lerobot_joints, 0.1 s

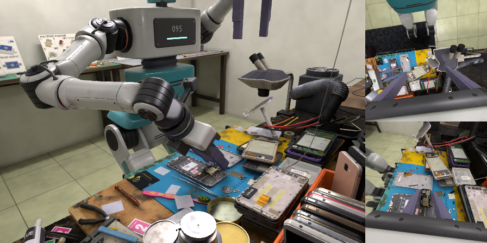R joints 56 54 -56 81 -70 77 -72, 509 -224 30, 1 67 -75, 100 -2 0, 41. L joints 132 9 -104 72 -48 97 -119, 440 18 316, 0 0 -100, 0 100 0, 128. Torso joints 253. Camera 843 -653 341, -67 65 -36, 70 71 -3
{"right_j1.pos": 56.4, "right_j2.pos": 54.4, "right_j3.pos": -56.4, "right_j4.pos": 80.9, "right_j5.pos": -70.0, "right_j6.pos": 77.2, "right_j7.pos": -72.2, "right_grip.pos": 32, "left_j1.pos": 132.5, "left_j2.pos": 8.6, "left_j3.pos": -104.3, "left_j4.pos": 71.8, "left_j5.pos": -48.3, "left_j6.pos": 97.3, "left_j7.pos": -119.4, "left_grip.pos": 100, "t1.pos": 253.4}

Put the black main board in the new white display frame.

{"right_j1.pos": 56.0, "right_j2.pos": 54.0, "right_j3.pos": -56.5, "right_j4.pos": 80.3, "right_j5.pos": -70.1, "right_j6.pos": 77.0, "right_j7.pos": -73.0, "right_grip.pos": 32, "left_j1.pos": 132.5, "left_j2.pos": 8.6, "left_j3.pos": -104.3, "left_j4.pos": 71.8, "left_j5.pos": -48.3, "left_j6.pos": 97.3, "left_j7.pos": -119.4, "left_grip.pos": 100, "t1.pos": 253.4}
